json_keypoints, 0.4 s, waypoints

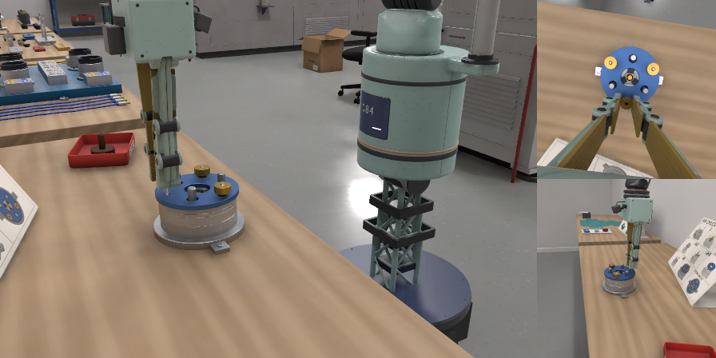R 876 426 960, 0 0 -100, 1 100 0, 24. Camera 1084 1135 1231, -44 -82 -37, -88 48 -1
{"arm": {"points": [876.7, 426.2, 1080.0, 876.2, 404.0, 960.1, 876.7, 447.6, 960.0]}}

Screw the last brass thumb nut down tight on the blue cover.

{"arm": {"points": [876.4, 426.2, 1070.3, 875.9, 408.3, 950.4, 876.3, 443.4, 950.3]}}
